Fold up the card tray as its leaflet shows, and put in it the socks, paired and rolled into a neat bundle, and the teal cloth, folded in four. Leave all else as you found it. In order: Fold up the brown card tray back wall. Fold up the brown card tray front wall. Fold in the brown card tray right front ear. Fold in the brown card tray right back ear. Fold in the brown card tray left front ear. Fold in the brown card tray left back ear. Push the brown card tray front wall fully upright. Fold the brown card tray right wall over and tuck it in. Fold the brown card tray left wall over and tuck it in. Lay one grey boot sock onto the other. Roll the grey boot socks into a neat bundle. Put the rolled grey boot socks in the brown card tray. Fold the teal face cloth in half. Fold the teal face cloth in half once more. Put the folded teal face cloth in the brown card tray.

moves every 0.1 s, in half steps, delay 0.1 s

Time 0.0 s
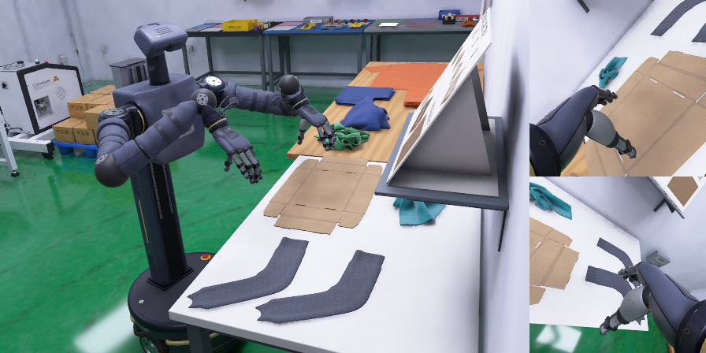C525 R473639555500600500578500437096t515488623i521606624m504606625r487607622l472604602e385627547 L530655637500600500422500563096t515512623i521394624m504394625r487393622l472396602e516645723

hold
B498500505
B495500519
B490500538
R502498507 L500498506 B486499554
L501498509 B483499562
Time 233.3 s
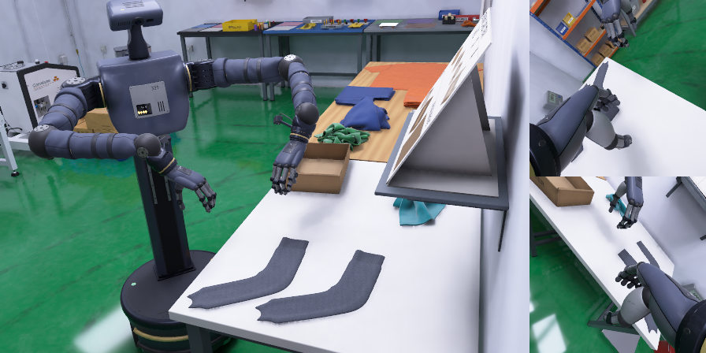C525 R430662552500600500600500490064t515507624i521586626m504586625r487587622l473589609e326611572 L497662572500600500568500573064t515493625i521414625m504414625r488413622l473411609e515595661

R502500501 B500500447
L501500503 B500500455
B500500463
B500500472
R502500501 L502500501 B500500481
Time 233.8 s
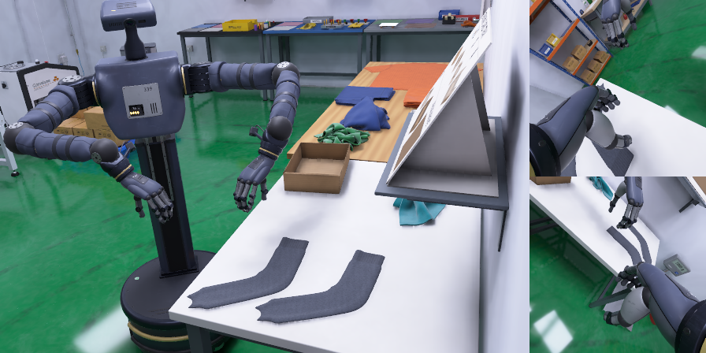C525 R405662545500600500596500473064t515507624i521586626m504586625r487587622l473589609e309611582 L475662553500600500580500560064t515493625i521414625m504414625r488413622l473411609e509595639

B501500491
R504500501 L504500501 B503500498
B510500501
B520500501
B530500499
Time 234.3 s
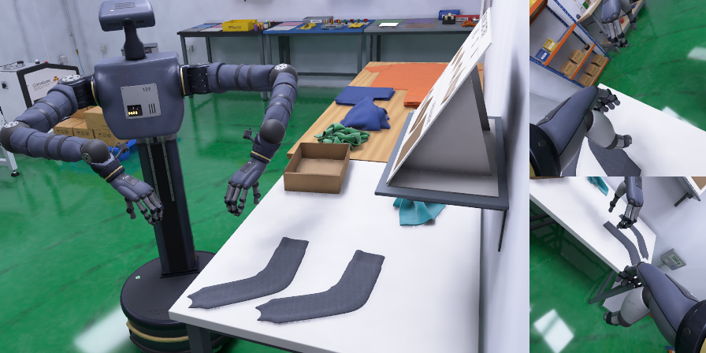C525 R403662543500600500596500471064t515507624i521586626m504586625r487587622l473589609e308611581 L473662550500600499581500558064t515493625i521414625m504414625r488413622l473411609e508595636

B539500498
B547500498
B553500499
B559500499
B563500499
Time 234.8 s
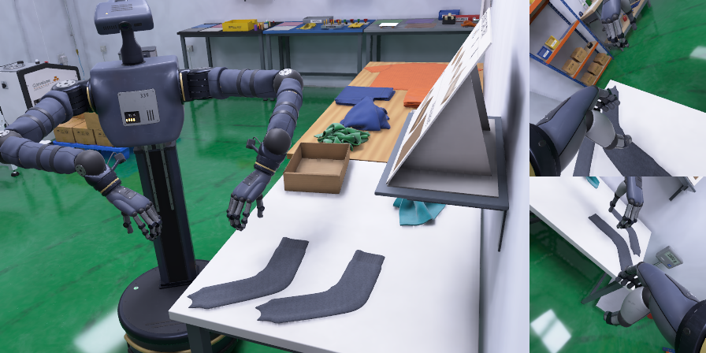C525 R406662518500600500596500471064t515507624i521586626m504586625r487587622l473589609e312611553 L476662525500600500581500558064t515493625i521414625m504414625r488413622l473411609e512595608

B566500499
B568500500
B569500500
B567500500
B564500500
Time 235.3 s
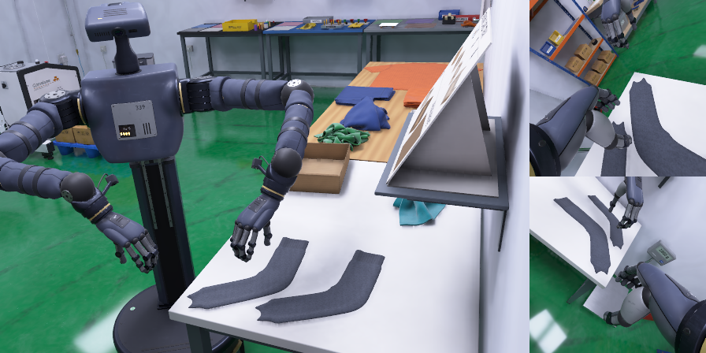C525 R411663482500600500596500471064t515507624i521586626m504586625r487587622l473589609e316611518 L481663488500600500581500558064t515493625i521414625m504414625r488413622l473411609e517595572

B560500500
B555500500
B548500500
B540500500
B532500500
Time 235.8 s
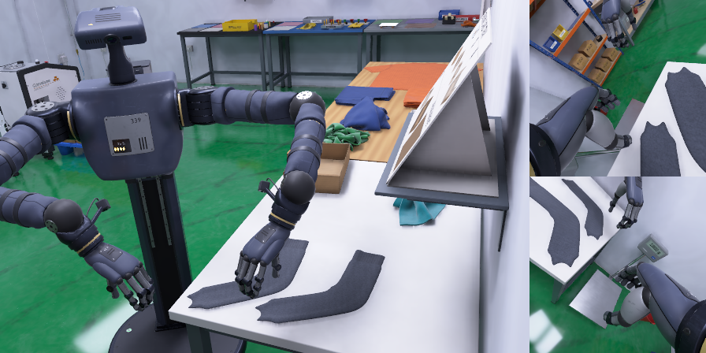C525 R415663452500600500596500471064t515507624i521586626m504586625r487587622l473589609e320611490 L485663459500600500581500558064t515493625i521414625m504414625r488413622l473411609e521595544

B523500500
B513500500
B504500502
B500500512
B499500527
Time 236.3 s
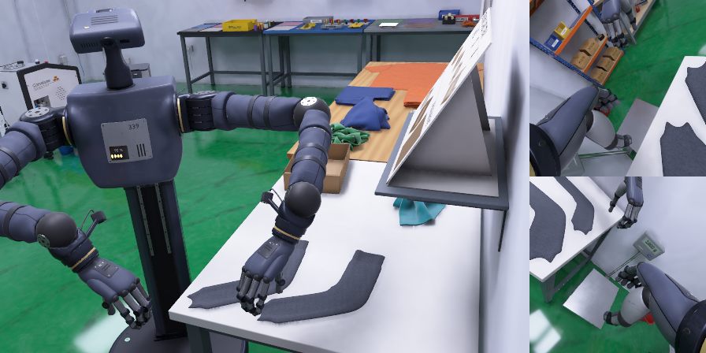C525 R416663444500600500596500471064t515507624i521586626m504586625r487587622l473589609e322611483 L486663450500600500581500558064t515493625i521414625m504414625r488413622l473411609e522595538

R504498501 L503500503500498500500 B500500542
R506502500500500500500 L506502502 B500500554
L506502502 B500500563
R501498503 B500500569
B500500573
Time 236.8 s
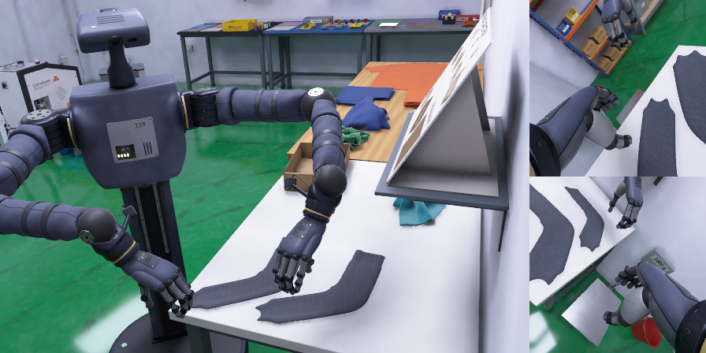C525 R439663450500600500599500486064t515507624i521586626m504586625r487587622l473589609e339611474 L507663468500600500571500571064t515493625i521414625m504414625r488413622l473411609e528595559

R501498503 L499498502 B500500573
B500500570
B500500563
R498500499 B500500554
R496500499 B500500542
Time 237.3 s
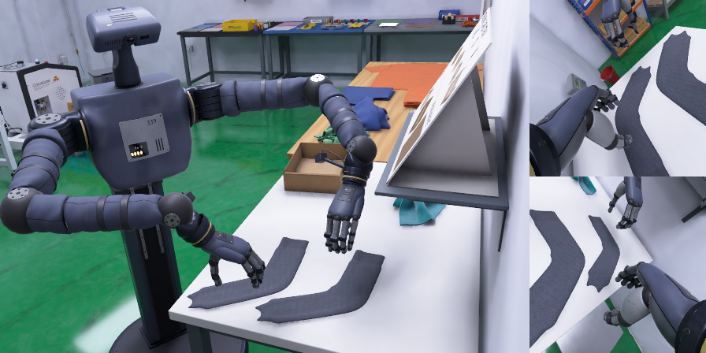C525 R476662469500600500599500514064t515507624i521586626m504586625r487587622l473589609e375611463 L537663505500600500548500588064t515493625i521414625m504414625r488413622l473411609e531595601

L497498497 B500500528
R497500497 B499500513
R495500496 L498500495
hold
hold
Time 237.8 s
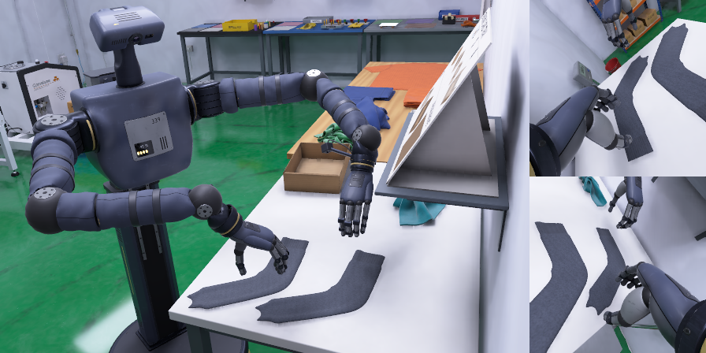C525 R484662475500600500598500521064t515507624i521586626m504586625r487587622l473589609e382611462 L542663515500600500542500591064t515493625i521414625m504414625r488413622l473411609e530595608

L500500500
R502500501
hold
hold
R509508499t500503500i500498500m500498500r500498500l500498500 L508508501t500498500i500503500m500503500r500503500l500501500
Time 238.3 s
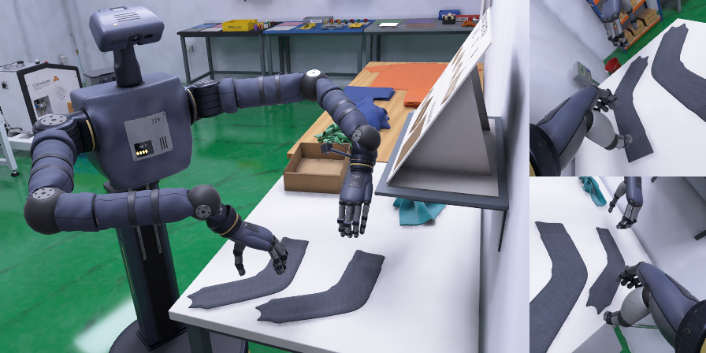C525 R484662475500600500598500521064t515507624i521586626m504586625r487587622l473589609e381611462 L541663515500600500542500591064t515493625i521414625m504414625r488413622l473411609e530595608

R522518499500502500500t500506500i500496500m500495500r500495500l500495500 L521518501t500496500i500506500m500505500r500505500l500504500
R532532501i500496500 L532532501m500505500r500505500
R537540499500504500500t500504500i500495500m500495500r500495500l500496500 L538542501t500496500i500504500m500504500r500504500l500504500
R534546500t500504500i500498500m500499500 L533546502t500496500l500503500
R530546500498504499500t501515498i500493499m500496499 L528546500t500498500i500502500
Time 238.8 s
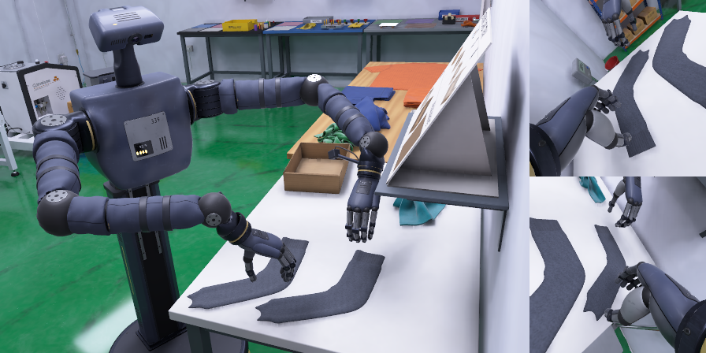C525 R490669475500600500598500520054t515513624i521582626m504581625r487582622l473583609e387614465 L547669515500600500542500591055t515489625i521419625m504419626r488419622l473416609e530599605

R522546499498504499500t500504500i500497500m500498500 L521546501500502500500t500490499i499506500m500504499
R515548499501504498500t499496500i500500501m500499500 L515548501t500497499i500502500m500501499
R507550498t499492501i500502501 L508550501t500501500i500499500m500499500
R502550501498502499500i500501500e505520508 L503550499i500497500
R498542499e504514506 L500542500
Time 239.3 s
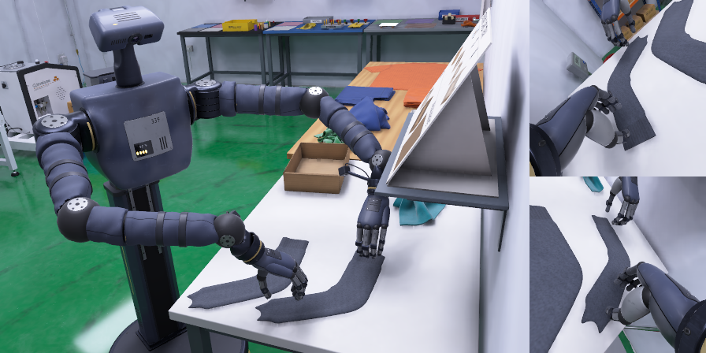C525 R495683474500600501599500516049t515515624i521579626m504579625r487580622l473582609e393622470 L553683515499600500543500590048t515484624i521422625m504421625r488420622l473418609e529608599

R500530500e500512506 L497530501
R500516500 L498514499
L500504500
hold
hold
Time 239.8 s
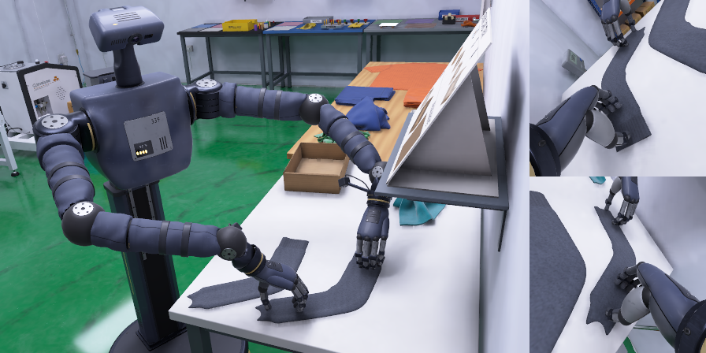C525 R495689474500600500599500516050t515514624i521579626m504579625r487580622l473582609e394624470 L553689515500600500543500590050t515486624i521421625m504420625r488420622l473418609e529611598

hold
hold
hold
L500498500
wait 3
R500504500 L500504500
R500510500 L500510500
R499512502 L500512500
R500510500 L500510500
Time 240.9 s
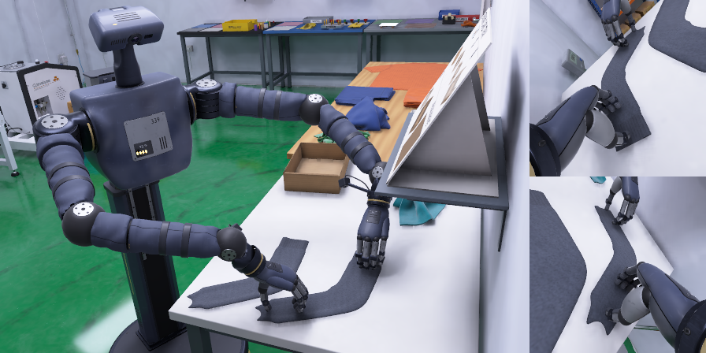C525 R495690474500600500599500516050t515514624i521579626m504579625r487580622l473582609e394625471 L553689515500600500543500591050t515486624i521421625m504420625r488420622l473418609e528611597

R500506500
L497502501
hold
Rm500501501
Ri500501500
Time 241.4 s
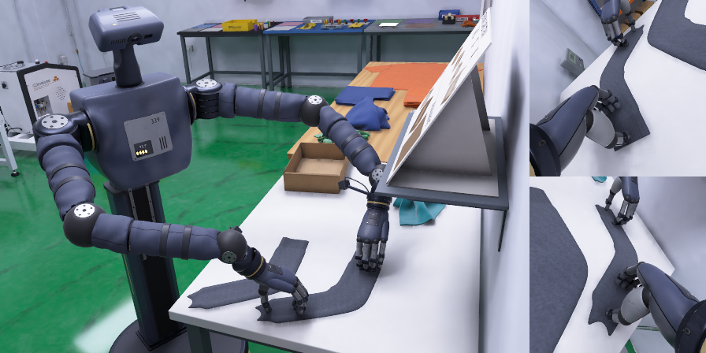C525 R495691474500600500599500516050t515514624i521579626m504579625r487580622l473582609e394626471 L553691515500600500543500590050t515486624i521421625m504420625r488420622l473418609e528612597

hold
R498502499501500498500 L502502501
R498504499501500496500 L502504501497500501500
R500506500501500496500 L500504500496500500500
Rt501500500 L500504500
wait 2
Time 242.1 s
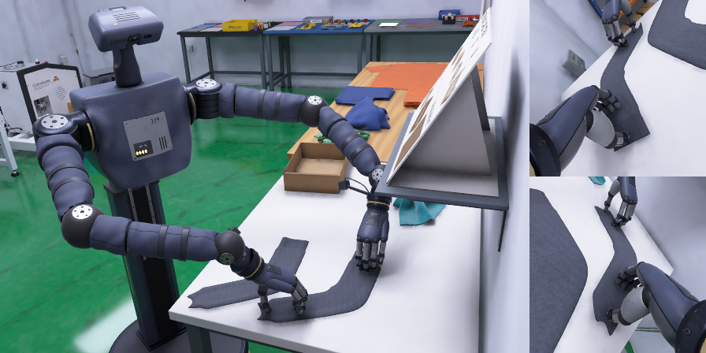C525 R495691474502600500599498516050t515514624i521580626m504579626r487580622l473582609e393626471 L553691515500600498542502591050t515486624i521421625m504420625r488420622l473418609e528612598

hold
Rt500505500i500495500m500495500r500495500l500496500 L501504498t500494500i500505500m500505500r500505500l499504500
R502506501 L499504497
R504506500i500494500m500494500r500494500l500496500 L499504497i500505500m500505500r500505500l500504500
R504506500t500504500i500494500m500494500r500494500l500496500 L500504496t500495500i500505500m500505500r500505500l500504500
Rt500504500i500494500m500494500r500494500l500496500 Li500505500m500505500r500505500l500504500
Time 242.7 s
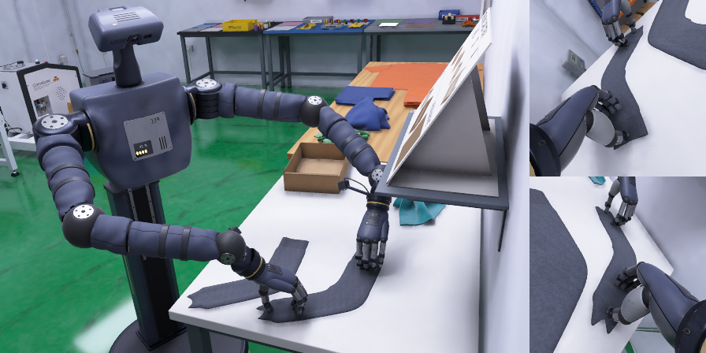C525 R496691475502600500599498516040t515517624i521573626m504573626r487573622l473577609e394626471 L552691515500600498542502591039t515481625i521427625m504427625r488426622l473423609e528612597

R502506501t500504500i500494500m500494500r500494500l500496500 L500504496t500496500i500505500m500505500r500505500l500504500
R504506501t501505500i500494500m500494500r500494500l500496500 Lt500495500i500505500m500505500r500505500l500504500
R504506500t501505500i500494500m500494500r500494500l500496500 L499506497t500495500i500505500m500505500r500505500l500505500
R504506500t501505500i500494500m500494500r500494500l500496500 L499506497t500495500i500505500m500505500r500505500l500505500
Rt500505500i500493499m500494499r500494500l500495500 L498504495t500494500i500505500m500505500r500505500l500505500
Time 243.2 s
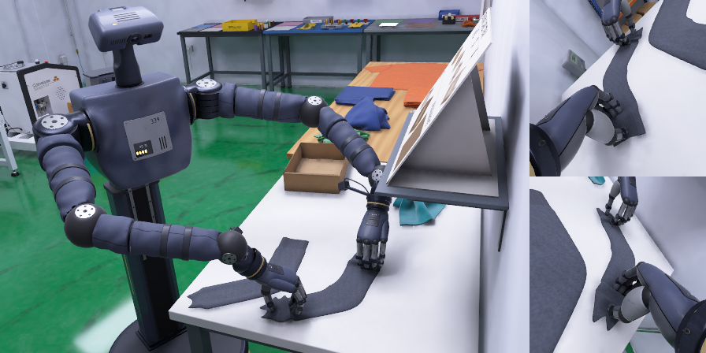C525 R496691475502600500599498516028t515522624i521565626m504565626r487564622l473571609e394626472 L552691514500600498542502591027t515476625i521434625m504434625r488433622l472430609e528612597

R502506501t500505500i500493499m500494499r500494500l500495500 Lt500494500i500505500m500505500r500505500l500505500
R503506499t500505500i500494500m500494500r500494500l500495500 L500506496t500494500i500505500m500505500r500505500l500505500
R504506500t500505500i500496500m500495500r500494500l500495500 L499506497t500494500i500506500m500505500r500505500l500506500
Rt500506500i500495500m500495500r500494499l500495500 L499506497t500494500i500506500m500505500r500505500l500506500
R503506499t500506500i500494500m500494500r500494499l500494500 L499506497t501494500i500506500m500505500r500505500l500506500
